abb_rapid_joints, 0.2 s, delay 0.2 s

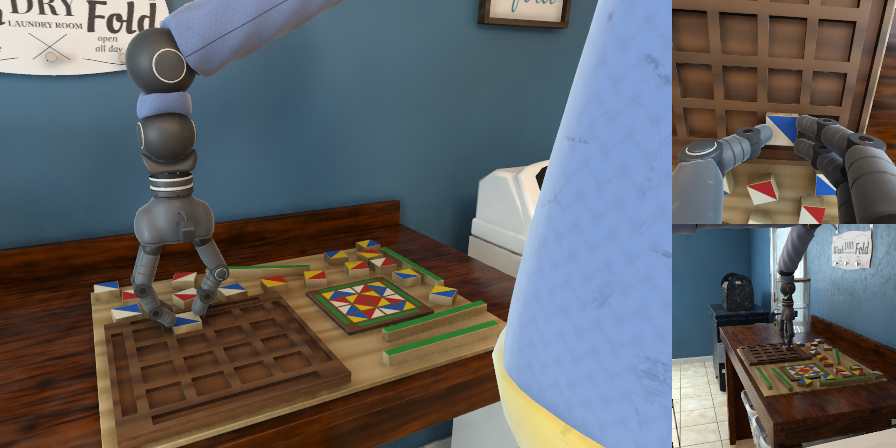R joints 96 12 -120 92 -61 5 95, 757 38 961, -1 1 -100, 26 97 0, 25, tips 0 -25 176, 15 23 178, -15 23 178. Torso joints 888. Base. Camera 76 325 1310, 72 -63 -29, -66 -75 1
MoveAbsJ [95.5,11.6,-120.3,91.5,-60.5,5.0,94.8], vmax, fine, tool0;
g_MoveTo 25.5;
Set_thumb [0.0,-24.8,176.3];
Set_index [15.2,23.3,177.9];
Set_middle [-15.2,23.1,177.8];
Set_torso [887.7];
Set_base [0.0,0.0,0.0];

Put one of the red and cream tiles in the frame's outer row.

MoveAbsJ [96.5,12.0,-120.6,90.2,-60.6,6.7,89.9], vmax, fine, tool0;
g_MoveTo 26.3;
Set_thumb [0.0,-25.0,176.5];
Set_index [15.2,24.3,177.9];
Set_middle [-15.2,23.5,178.0];
Set_base [0.0,0.1,0.0];
